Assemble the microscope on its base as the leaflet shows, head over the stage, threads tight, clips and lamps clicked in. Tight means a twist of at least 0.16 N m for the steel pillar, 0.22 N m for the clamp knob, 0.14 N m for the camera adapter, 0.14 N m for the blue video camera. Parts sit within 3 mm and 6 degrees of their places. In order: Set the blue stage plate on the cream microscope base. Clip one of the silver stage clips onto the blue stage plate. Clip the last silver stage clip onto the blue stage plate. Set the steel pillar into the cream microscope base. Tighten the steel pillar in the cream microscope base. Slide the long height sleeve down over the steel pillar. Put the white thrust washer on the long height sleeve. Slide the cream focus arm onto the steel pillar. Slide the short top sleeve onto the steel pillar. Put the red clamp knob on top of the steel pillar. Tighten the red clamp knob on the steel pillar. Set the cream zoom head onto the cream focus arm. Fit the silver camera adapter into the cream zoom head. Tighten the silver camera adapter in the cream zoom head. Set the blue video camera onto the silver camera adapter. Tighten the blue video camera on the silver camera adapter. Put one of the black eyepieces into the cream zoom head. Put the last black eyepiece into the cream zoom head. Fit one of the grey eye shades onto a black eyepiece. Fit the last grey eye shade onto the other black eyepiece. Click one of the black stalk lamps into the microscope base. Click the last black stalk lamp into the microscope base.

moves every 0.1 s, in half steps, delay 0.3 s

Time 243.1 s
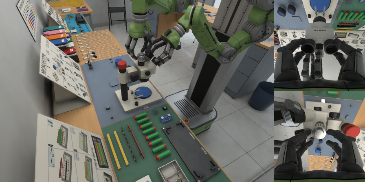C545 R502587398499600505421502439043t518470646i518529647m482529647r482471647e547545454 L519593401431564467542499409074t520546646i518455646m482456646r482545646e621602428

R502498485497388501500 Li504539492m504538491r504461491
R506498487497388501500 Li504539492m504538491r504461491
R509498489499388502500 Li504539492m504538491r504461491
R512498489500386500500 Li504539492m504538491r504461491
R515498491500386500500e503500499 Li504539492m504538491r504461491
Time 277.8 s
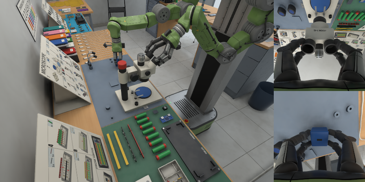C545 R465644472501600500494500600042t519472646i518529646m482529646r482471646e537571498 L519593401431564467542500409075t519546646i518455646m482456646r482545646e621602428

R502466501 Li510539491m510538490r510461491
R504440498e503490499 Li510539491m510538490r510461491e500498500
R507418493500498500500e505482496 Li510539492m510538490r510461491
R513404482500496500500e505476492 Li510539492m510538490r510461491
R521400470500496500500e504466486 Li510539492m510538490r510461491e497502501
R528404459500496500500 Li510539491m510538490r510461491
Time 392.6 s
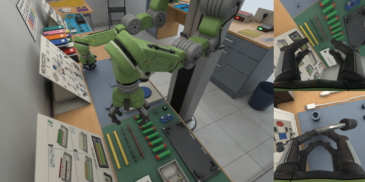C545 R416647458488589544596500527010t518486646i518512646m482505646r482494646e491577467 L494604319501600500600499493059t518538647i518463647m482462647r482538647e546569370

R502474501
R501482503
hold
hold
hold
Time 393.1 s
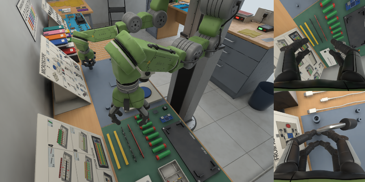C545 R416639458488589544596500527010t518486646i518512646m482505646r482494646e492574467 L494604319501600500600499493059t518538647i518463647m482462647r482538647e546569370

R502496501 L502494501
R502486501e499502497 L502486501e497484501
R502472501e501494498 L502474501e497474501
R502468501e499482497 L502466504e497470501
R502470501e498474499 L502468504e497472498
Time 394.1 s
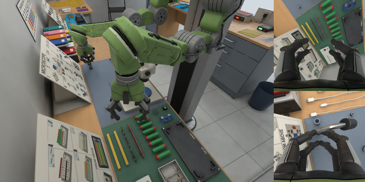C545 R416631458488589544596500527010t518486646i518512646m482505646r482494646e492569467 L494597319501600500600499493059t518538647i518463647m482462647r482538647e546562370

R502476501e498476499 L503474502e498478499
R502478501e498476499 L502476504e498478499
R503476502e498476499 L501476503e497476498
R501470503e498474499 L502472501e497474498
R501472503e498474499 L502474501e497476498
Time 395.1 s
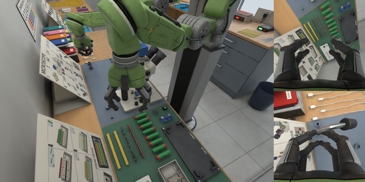C545 R416618458488589544596500527010t518486646i518512646m482505646r482494646e492556467 L494584319501600500600499493059t518538647i518463647m482462647r482538647e546549370

R502474501e498476499 L501474503e497478498
R503476502e498478499 L501478503e497480498
R501478503e498478499 L502478501e497480498
R501480503e497478498 L503478502e498480499
R502476501e498478499 L503476502e498478499
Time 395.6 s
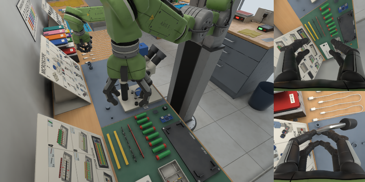C545 R416611458488589544596500527010t518486646i518512646m482505646r482494646e492550467 L494578319501600500600499493059t518538647i518463647m482462647r482538647e546542370

R502476501e499478497 L502476501e497478498
R503478502e498478499 L502478501e497480498
R503478502e498478499 L501476503e497480498
R502478501e498478499 L502478504e497480501
R502476501e497478498 L503478502e498480499
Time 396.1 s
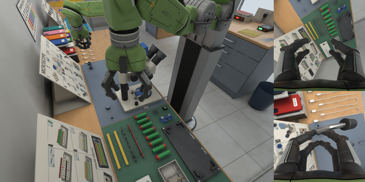C545 R416606458488589544596500527010t518486646i518512646m482505646r482494646e492544467 L494572319501600500600499493059t518538647i518463647m482462647r482538647e546537370

R502480501e497480498 L502482501e497482498
Re497484498 L502488501e497490498
hold
Re498496499 Le498500499
hold
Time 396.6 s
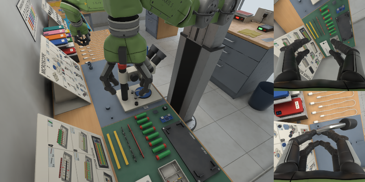C545 R416600458488589544596500527010t518486646i518512646m482505646r482494646e492539467 L494567319501600500600499493059t518538647i518463647m482462647r482538647e546531370

hold
B500501500
B498506500
B494516500
B489528500
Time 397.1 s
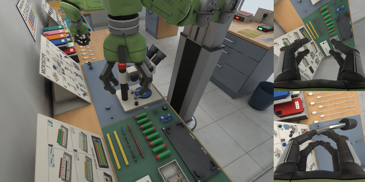C545 R416600457488589544596500527010t518486646i518512646m482505646r482494646e492538467 L494566319501600500600499493059t518538647i518463647m482462647r482538647e546531370

B486538500
B483546500
B480552501
B478557501
B478559500
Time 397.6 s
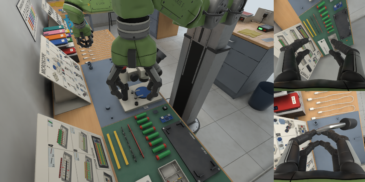C545 R424601451488589543596499527010t518486646i518512646m482505646r482494646e500538459 L501566313501600499600499493059t518538647i518463647m482462647r482538647e554531362

L500498504 B479558500
B480555500
B481550500
R500500504 B484543500
B487535501
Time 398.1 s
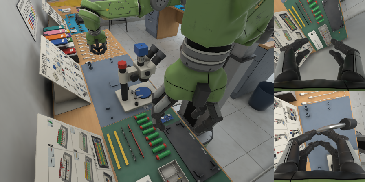C545 R448600428488589544596500527010t518486646i518512646m482505646r482494646e523538437 L526566290501600500600499493059t518538647i518463647m482462647r482538647e577531340

B490525500
B494514500
hold
hold
hold
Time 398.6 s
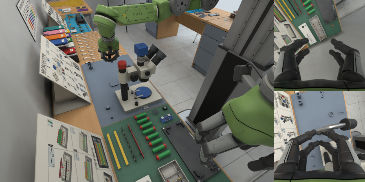C545 R465600412488589544596500527010t518486646i518512646m482505646r482494646e539538422 L543566274500600500600500494059t518538647i518463647m482462647r482538647e594531325

hold
hold
hold
hold
hold
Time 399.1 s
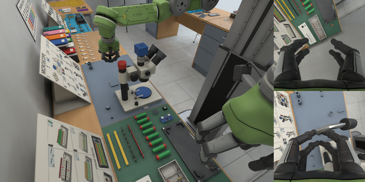C545 R464601412488589544596499527010t518486646i518512646m482505646r482494646e540538421 L542566274501600500600499494059t518538647i518463647m482462647r482538647e595531324

hold
hold
R506486494
R511470483
R504452460
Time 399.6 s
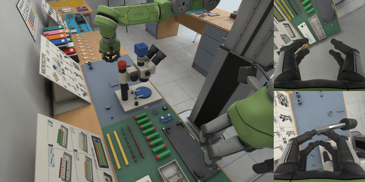C545 R465600411488589544596500527010t518486646i518512646m482505646r482494646e541538421 L543566273501600500600499494059t518538647i518463647m482462647r482538647e595531324

R496444438501500498500
R490444418
R488456410
R496470402499500497500
R505486402
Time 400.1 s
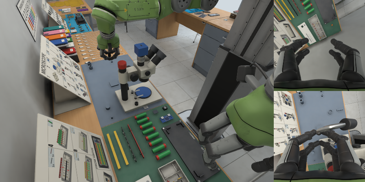C545 R465591404488589544596500527010t518486646i518512646m482505646r482494646e539532417 L543566274501600500600499494059t518538647i518463647m482462647r482538647e595531324

R519510406
R532530412
R544552426497500501500
R551566442
R555578462498500499500
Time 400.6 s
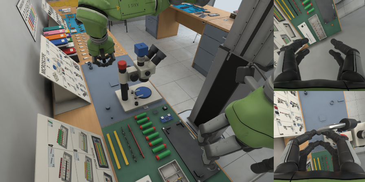C545 R465586378490589545596497527010t518486646i518512646m482505646r482494646e531523400 L543566273501600500600499494059t518538647i518463647m482462647r482538647e595531324

R558584475
R560588488
R559588497
R556588505
R555588511498500499500
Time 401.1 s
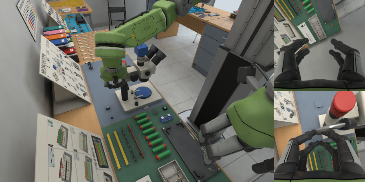C545 R478604363491589545596497527010t518486646i518512646m482505646r482494646e535531391 L543566273501600500600499494059t518538647i518463647m482462647r482538647e595531324

R548582518
R541574521
R529556518
R518534513
R509514508
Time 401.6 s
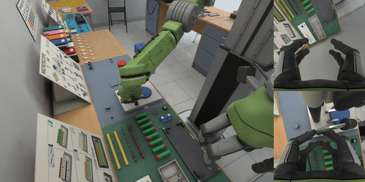C545 R492628364491589545596496526010t518486646i518512646m482505646r482494646e543545393 L543566273501600500600499494059t518538647i518463647m482462647r482538647e595531324

R506506506
R502500504
hold
hold
hold
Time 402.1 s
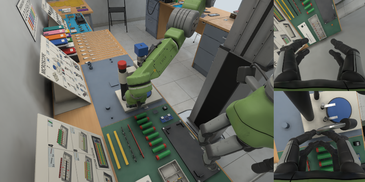C545 R497637366491589544596496527010t518486646i518512646m482505646r482494646e546550395 L543566273501600500600499494059t518538647i518463647m482462647r482538647e595531324

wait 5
R514498511499500502500e509498508
R523498519
R523500519500500504500
R518504513
R508506505
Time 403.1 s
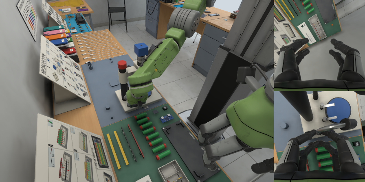C545 R498637367491589544596497527010t518486646i518512646m482505646r482494646e547551396 L543566273501600500600499494059t518538647i518463647m482462647r482538647e595531324

R502508504
R501510503
R501510503
hold
hold
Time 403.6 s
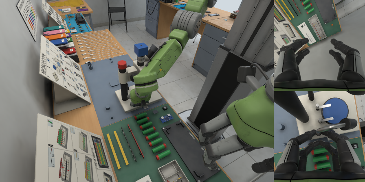C545 R501639369489589544596499527010t518486646i518512646m482505646r482494646e550553399 L543566273501600500600499494059t518538647i518463647m482462647r482538647e595531324

hold
R502508504t500519491i500473486m500474484r500526485
R502516504t500527485i500463477m500465474r500535475
R502520504t500527485i500462476m500464474r500536474
R502520504
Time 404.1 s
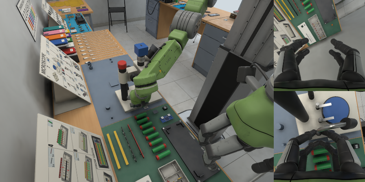C545 R501640369489589544596499527010t518486646i518512646m482505646r482494646e550553399 L543566273501600500600499494059t518538647i518463647m482462647r482538647e595531324

R503516507i500462476m500465474
hold
R503510507
hold
hold
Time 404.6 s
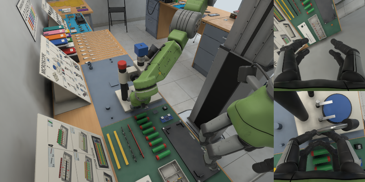C545 R501642369489589545596499527009t519487645i518512646m482504645r482495645e548552397 L543566273500600500600499494059t518538647i518463647m482462647r482538647e595531324

R503504507
R503498507
R501494506
R502492504
R502492504
hold
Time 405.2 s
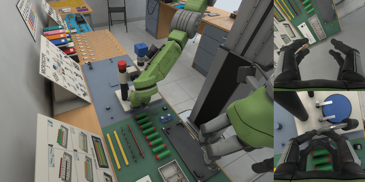C545 R501642369489589545596499527009t519487645i518512646m482504645r482495645e549553397 L543566273501600500600499494059t518538647i518463647m482462647r482538647e595531324

hold
hold
Rt500520490i500470483m500472482r500528482
Rt500507497i500489495m500490495r500511495
Rt500499500i500501500m500501500r500499500
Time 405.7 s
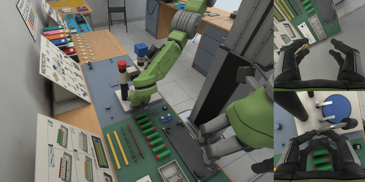C545 R501642369489589544596499527009t518487645i518512646m482504645r482495645e550554399 L543566273501600500600499494059t518538647i518463647m482462647r482538647e595530324

Rt500499500m500501500
Rt500499500i500501500m500501500r500498500
Rt500498500i500501500m500501500r500498500
Rt500494500i500505500m500506500r500493500
Rt500491500i500507500m500514500r500487500
Rt500494501
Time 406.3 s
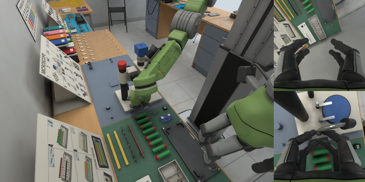C545 R501641369489589544596499527015t518484646i518514647m482507646r482492646e549553398 L543566273501600500600499494059t518538647i518463647m482462647r482538647e595530324

Rt500499501
R503494502t500502501r500496501
R504478493t500502500i500501500
R505460484t500498500i500504500m500504501r500496501
R502446478497504501500t500492500i500509500m500509501r500491500
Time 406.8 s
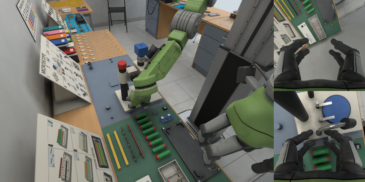C545 R501641369489589544596499527029t518477647i518521647m482520646r482480646e549553398 L543566273501600500600499494059t518538647i518463647m482462647r482538647e595530324

R494438475496506502500t500487500i500514500m500514500r500486500
R468430475493510503500t500487500i500513500m500513500r500487500
R442426475491516504500
R420430485490518505500
R409440494490518505500m500502500
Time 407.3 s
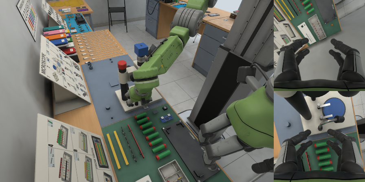C545 R500629363489590542597500524048t518468647i518532647m482531647r482468647e550551398 L543566273501600500600499494059t518538647i518463647m482462647r482538647e595530324

R403448507488520504500
R401452518485520505500
R403462531485522505500
R404468543485524505500
R410478559484526506500
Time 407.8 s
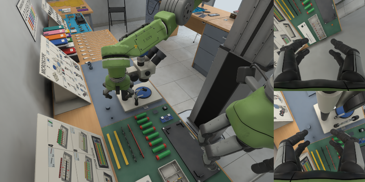C545 R477613360492593535600506506060t518462647i518538647m482537647r482463647e536538393 L543566273501600500600499494059t518538647i518463647m482462647r482538647e595531324

R421490576482528505500
R438502591482530505500
R459510602482530505500
R488522608483528504500
R510526608485528502500
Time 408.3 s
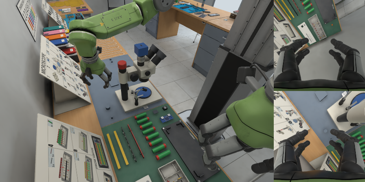C545 R453608374496597523598509481060t518462647i518538647m482538647r482463647e520528400 L543566273501600500600499494059t518538647i518463647m482462647r482538647e595531324

R532532603486526500500
R544534599487524499500
R554534594489522498500
R559532590490520496500
R559528582492520497500
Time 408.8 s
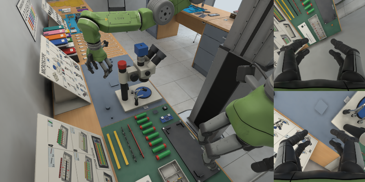C545 R453615401498600509590506456060t518462647i518538647m482538647r482463647e525547421 L543566274501600500600499494059t518538647i518463647m482462647r482538647e595530324

R551522577492518497500
R530512561
R511506542499504497500
R501500522501502498500
R502500508
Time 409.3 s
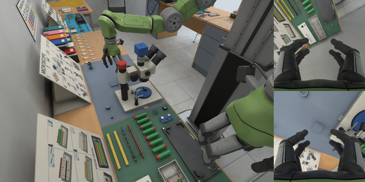C545 R466622423500600500580500441060t518462647i518538647m482538647r482463647e542561436 L543566274501600500600499494059t518538647i518463647m482462647r482538647e595530324

R502498501500500500500
hold
hold
hold
hold
